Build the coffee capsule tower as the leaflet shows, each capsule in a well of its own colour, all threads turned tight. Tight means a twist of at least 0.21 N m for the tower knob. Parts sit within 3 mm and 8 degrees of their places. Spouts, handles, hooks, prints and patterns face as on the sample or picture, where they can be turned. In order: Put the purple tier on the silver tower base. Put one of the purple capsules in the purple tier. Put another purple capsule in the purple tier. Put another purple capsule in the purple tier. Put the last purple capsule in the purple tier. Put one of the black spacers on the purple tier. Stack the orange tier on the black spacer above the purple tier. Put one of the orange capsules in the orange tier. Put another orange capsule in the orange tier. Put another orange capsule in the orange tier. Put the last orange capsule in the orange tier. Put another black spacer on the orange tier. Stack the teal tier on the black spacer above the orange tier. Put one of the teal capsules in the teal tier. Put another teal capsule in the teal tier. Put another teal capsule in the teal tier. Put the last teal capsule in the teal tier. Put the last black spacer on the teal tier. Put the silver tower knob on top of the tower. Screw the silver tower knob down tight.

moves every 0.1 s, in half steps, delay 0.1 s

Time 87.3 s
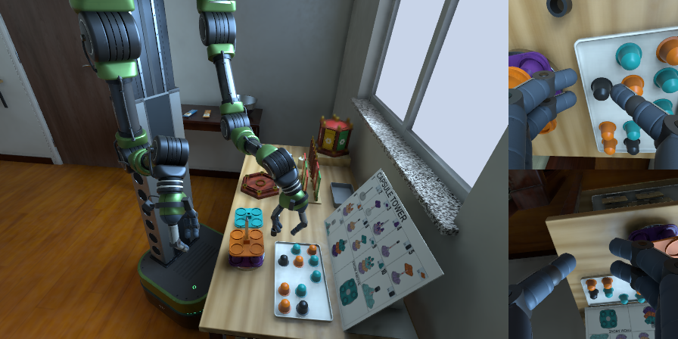C532 R457630376520598497514500599031t500475645i512523646m488523646e397612455 L530655413490599493594507465030t500525645i512477646m488477647e481601501

L608522483507540483500
L589524488506534485500
L559526493503524491500
L530522496
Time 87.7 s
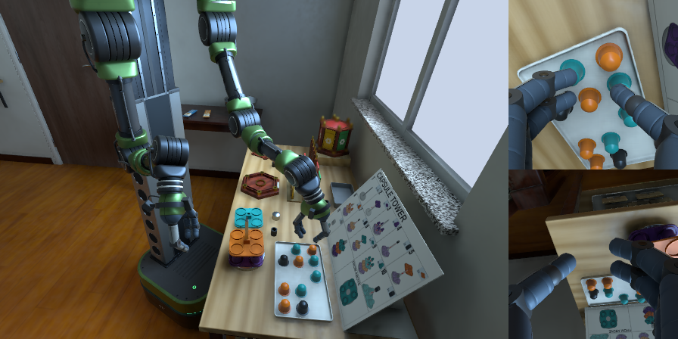C532 R457630376520598497514500599031t500475645i512523646m488523646e397612455 L548659410497600499584502445030t500525645i512477646m488477647e490594494

L513514500
hold
L501500502499500498500
hold
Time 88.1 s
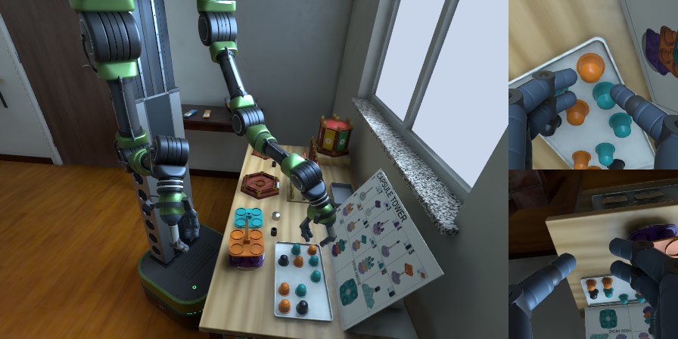C532 R457630376520598497514500599031t500475645i512523646m488523646e397612455 L552662409499600500580501441030t500525645i512477646m488477647e493592492

hold
L499510504
L497522505
L498536507
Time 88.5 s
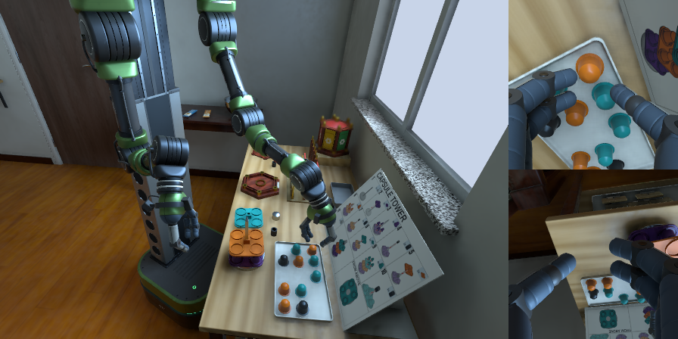C532 R457630376520598497514500599031t500475645i512523646m488523646e397612455 L552663409500600500580500440030t500525645i512477646m488477647e493592492

L497546505
L499544504
L499534503
L499520503
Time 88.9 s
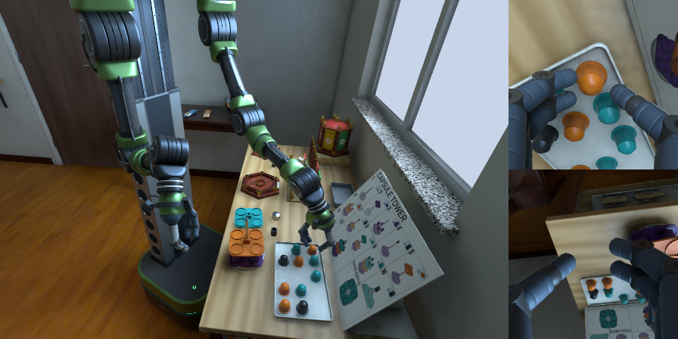C532 R457630376520598497514500599031t500475645i512523646m488523646e397612455 L552670410500600500580500441030t500525645i512477646m488477647e494591491

hold
hold
hold
Lt500496500i500504500m500504500
Lt500495500m500505500
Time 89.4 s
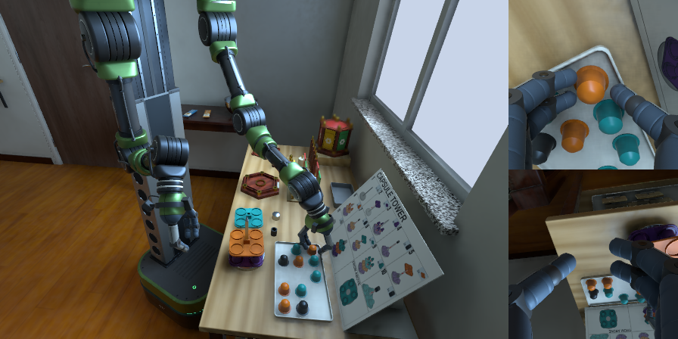C532 R457630376520598497514500599031t500475645i512523646m488523646e397612455 L552672410500600500580500441030t500525645i512477646m488477647e494590490

Lt500495500i500505500m500505500
Lt500495500i500505500m500505500
Lt500495500i500505500m500505500
Lt500501500i500505500m500500499
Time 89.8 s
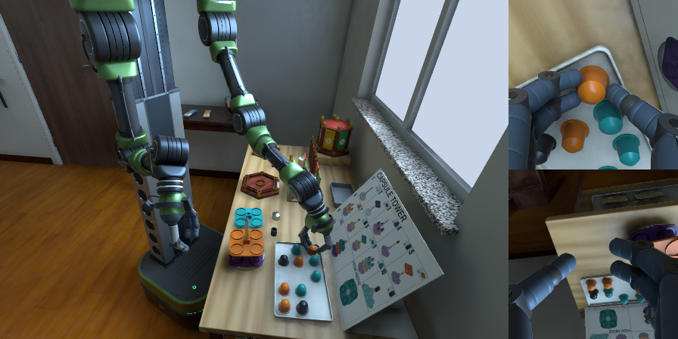C532 R457630376520598497514500599031t500475645i512523646m488523646e397612455 L552672410500600500580500441020t500519646i512482647m488482647e494590490

Lt500497499i500501499m500503499
Lt500494497i500503498m500504498
L501496502t500494498i500501499m500503499
L501486502i500502499m500504499
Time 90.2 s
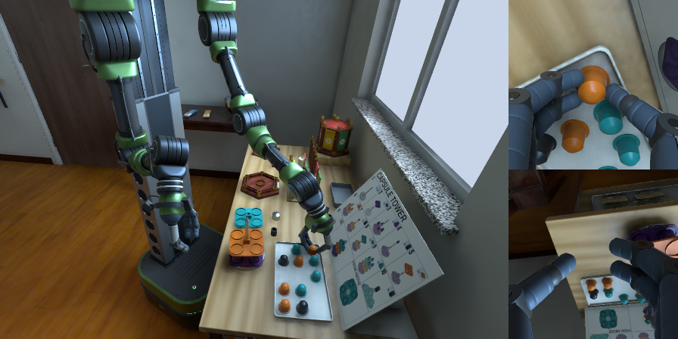C532 R457630376520598497514500599031t500475645i512523646m488523646e397612455 L552672410500600500580500441018t500518645i512483646m488483646e494590490

L496472501i500503499
L478452503500498500500
L453438505500496500500
L422434507500490500500
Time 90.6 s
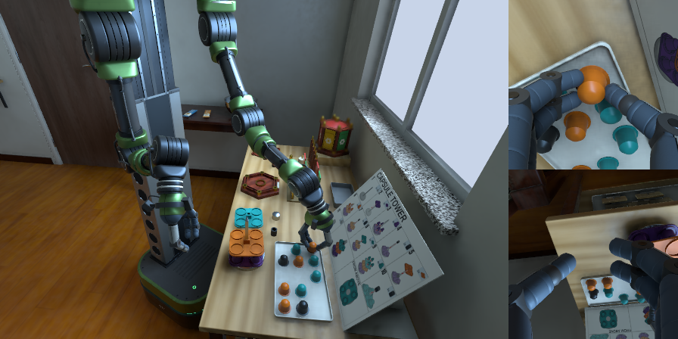C532 R457630376520598497514500599031t500475645i512523646m488523646e397612455 L551667410500600500581500441018t500518645i512483646m488482647e493592492

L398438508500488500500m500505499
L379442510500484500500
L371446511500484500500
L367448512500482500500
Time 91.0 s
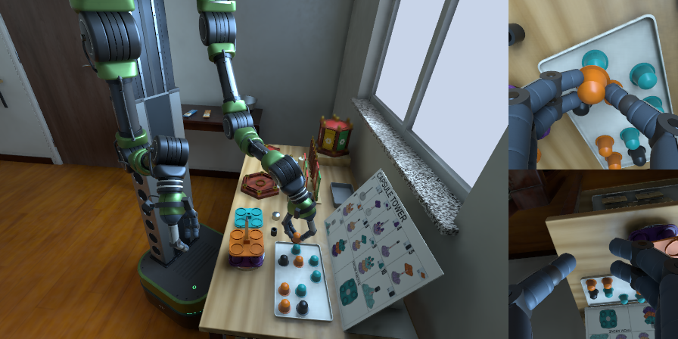C532 R457629376520598497514500599031t500475645i512523646m488523646e397612455 L534657411500600500585499447018t500518645i512483646m488483647e483599498

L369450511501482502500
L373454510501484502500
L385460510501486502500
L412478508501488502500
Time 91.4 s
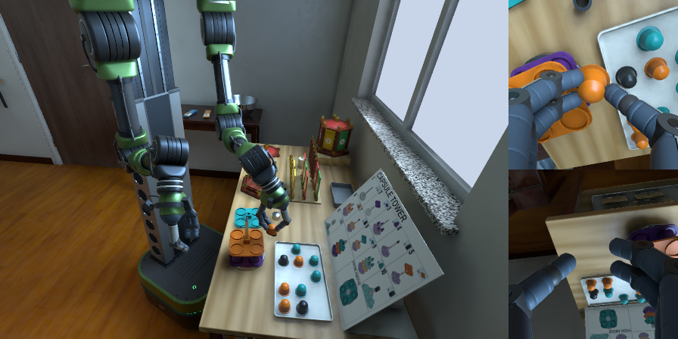C532 R457630376520598497514500599031t500475645i512523646m488523646e397612455 L513650412500600499589500455018t500518645i512483646m488483647e474603503

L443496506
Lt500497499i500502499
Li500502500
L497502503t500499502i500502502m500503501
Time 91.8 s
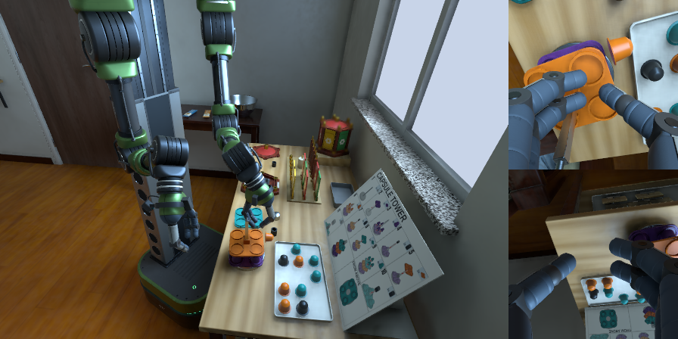C532 R457630376520598497514500599031t500475645i512523646m488523646e397612455 L504648413500600500591500459010t500514644i512486645m488487646e470604504

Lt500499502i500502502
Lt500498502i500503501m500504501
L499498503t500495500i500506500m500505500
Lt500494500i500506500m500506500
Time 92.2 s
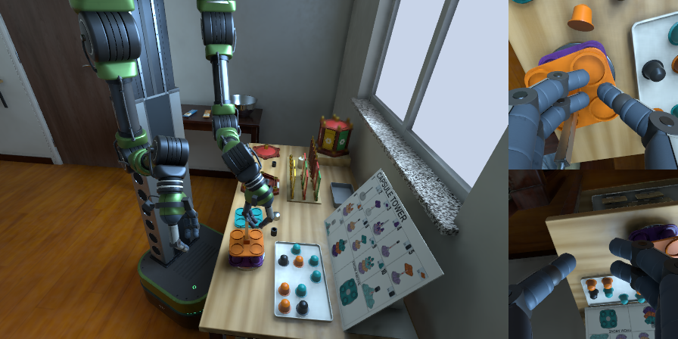C532 R457630376520598497514500599031t500475645i512523646m488523646e397612455 L503649413500600500591500459005t500512646i512488647m488490647e470604504

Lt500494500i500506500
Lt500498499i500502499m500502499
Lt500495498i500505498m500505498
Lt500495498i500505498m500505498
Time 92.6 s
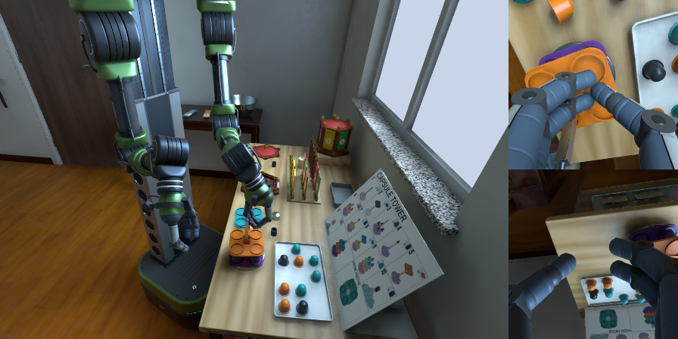C532 R457630376520598497514500599031t500475645i512523646m488523646e397612455 L503649413500600500591500459000t500506645i512494647m488495646e470604504

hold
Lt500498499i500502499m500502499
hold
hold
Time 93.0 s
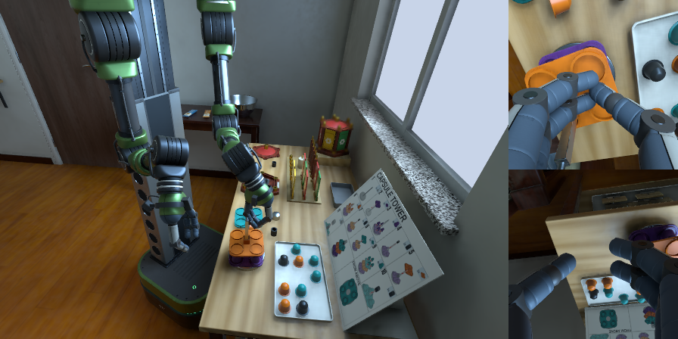C532 R457630376520598497514500599031t500475645i512523646m488523646e397612455 L503649413500600500591500459000t500505645i512496646m488496646e470604504

hold
R500502506502504499500t500498500i500503500m500503500 L508498504498498501500i500501500
R502506512504508501500 L521496506494496502500t500503500i500496500m500497500
R503514522508518499500 L546494512487490504500t500512501i500488501m500488501
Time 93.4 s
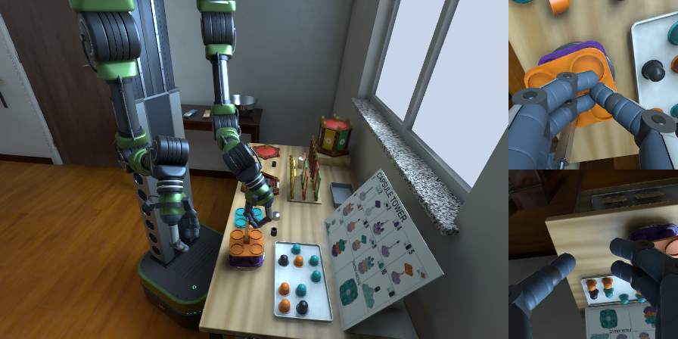C532 R457630377521598497515499599033t500474645i512524646m488524646e397612455 L504649413499600499591500459000t500505645i512495646m488496646e470604504

R506522532512526498500 L569494517481486506500t500518501i500483501m500482501
R507530542516536499500 L592492523473482509500t500515500i500485500m500484500
R509534546518540498500 L607490526470480510500t500509500m500490500
R509536547520544496500 L616488527466478511500
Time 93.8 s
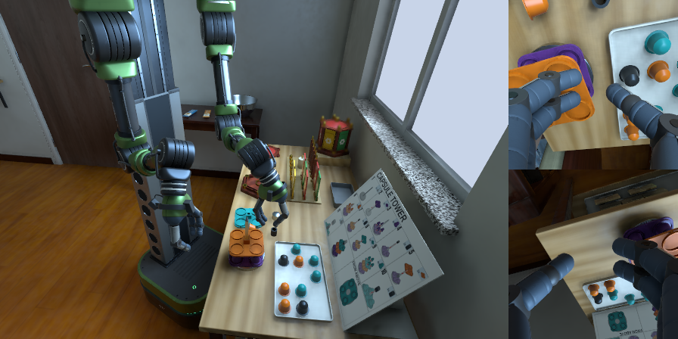C532 R458634382521598501530492595035t500473645i512526647m488526646e396612455 L515648415496599488594500467025t500522645i512480647m488480647e473605508

R508538550519544494500 L621488528463476510500i500498500
R508538550519544494500 L621488528463476508500
R508538550519544494500 L619490528464476506500
R506540551518544492500 L610490527466478505500
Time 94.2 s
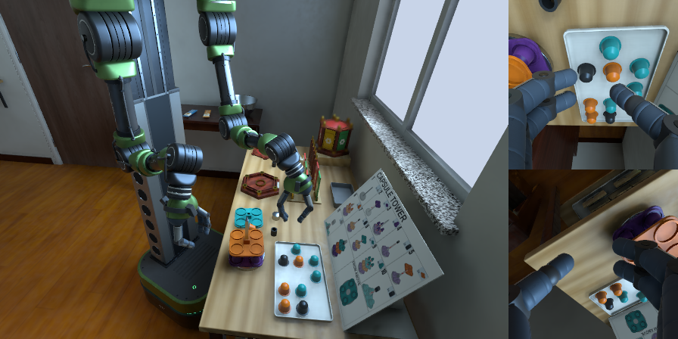C532 R459640389525597506552481584036t500473645i512526647m488526646e395612456 L535646419493594468598500479030t500524646i512477646m488477647e478607513

R506540551518546490500 L596492523470480504500
R506538551517544488500 L573494518478484503500
R506538551517544488500 L551494513485488501500
R507538553515544489500 L528494508491494499500
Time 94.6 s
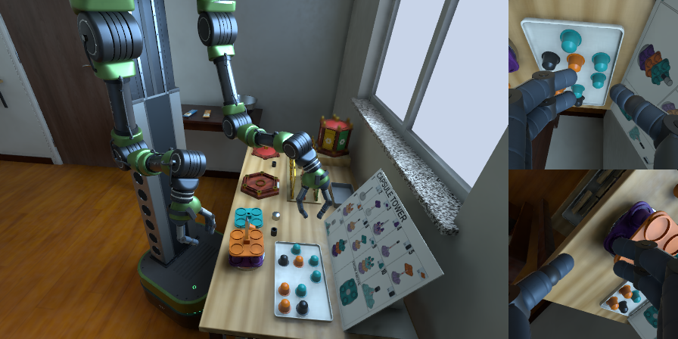C532 R461647398533594508570470565036t500473645i512526647m488526646e391611458 L550645422495588453599501490030t500524646i512477646m488477647e482607517

R509538552515546487500
R509536552513546487500
R509534552512546486500
R509532554513546487500
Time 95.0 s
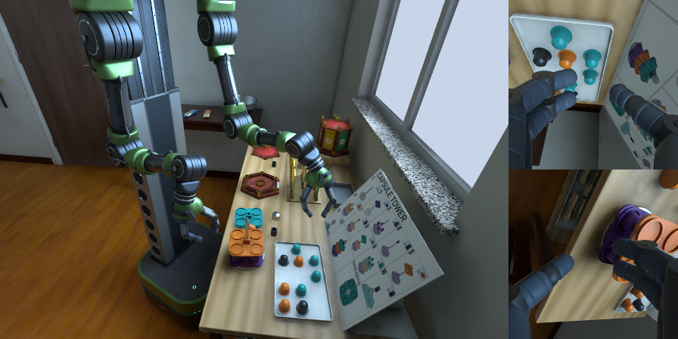C532 R463653406541591506581460543036t500473645i512526647m488526646e386610461 L553644422496587450600500492030t500524646i512477646m488477647e482607517

R512528555513546487500
R514524554511546488500
R514520556509548489500
R516518556510548491500
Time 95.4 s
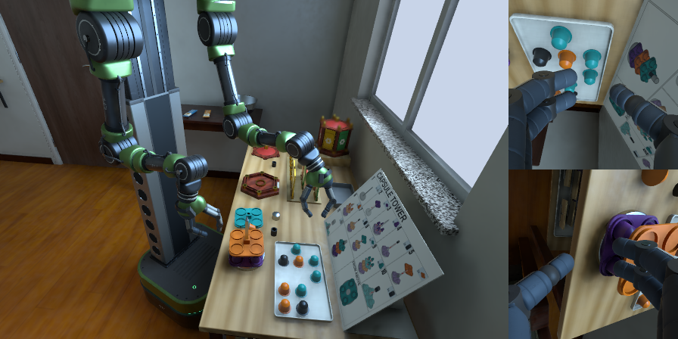C532 R465658415548588500586453518036t500473645i512526647m488526646e380608462 L553644422496587450600500492030t500524646i512477646m488477647e482607517

R518514555510548492500
R522514554510548492500
R525512551511548494500
R528512548511548494500
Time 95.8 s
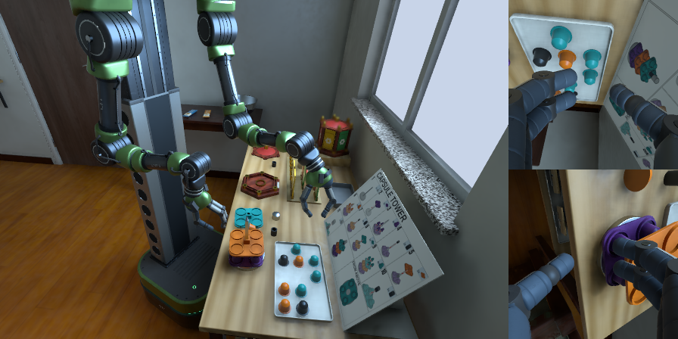C532 R469660423551586490585448492036t500473645i512526647m488526646e376607460 L553644422496587450600500492030t500524646i512477646m488477647e482607517

R530508545511548496500
R533506542512546498500
R536502539513546500500
R538500534513546500500
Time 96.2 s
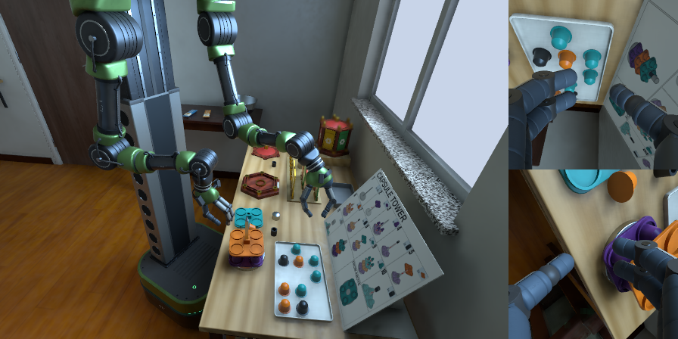C532 R474662430549586482579448466036t500473645i512526647m488526646e376608455 L553644422496587450600500492030t500524646i512477646m488477647e482607517

R541498529513548502500
R544498524514548504500
R544498519515546506500
R547498516516546505500
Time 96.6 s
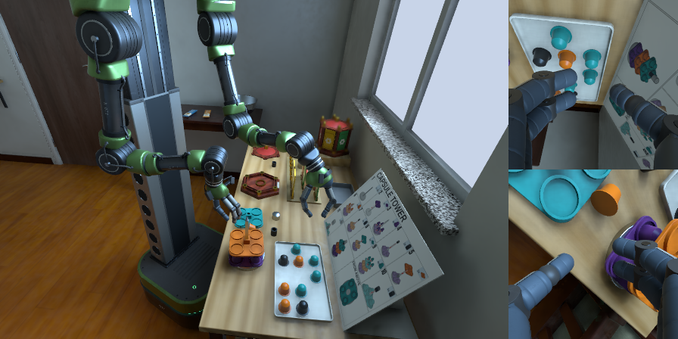C532 R481662435542588476567453442036t500473645i512526647m488526646e383610451 L553644422496587450600500492030t500524646i512477646m488477647e482607517

R547498514518546505500
R549498513520546504500
R546498512520544504500
R547498510522544503500
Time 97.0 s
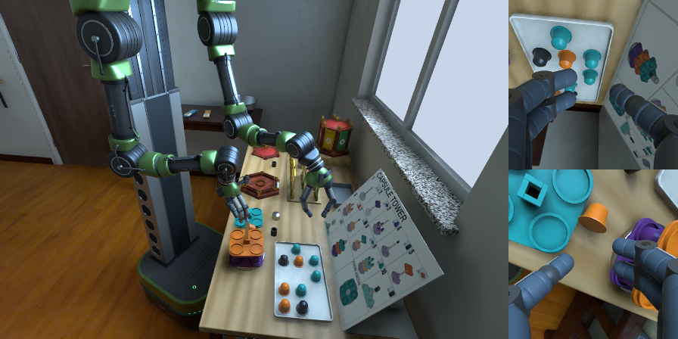C532 R489662437532591475550461423036t500473645i512526647m488526646e393612450 L553644422496587450600500492030t500524646i512477646m488477647e482607517

R544498507522542503500
R545498502525540506500
R541498497528536508500
R536498488530530513500
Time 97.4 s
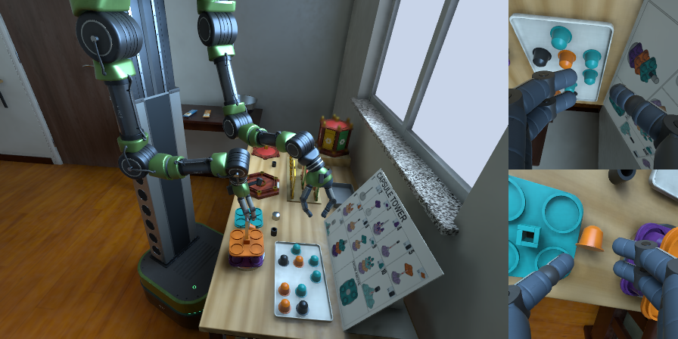C532 R496662438524595481531474409036t500473645i512526647m488526646e402612448 L553644422496587450600500492030t500524646i512477646m488477647e482607517

R529498484530524513500
R520504483523516513500
R511510488518508509500
hold
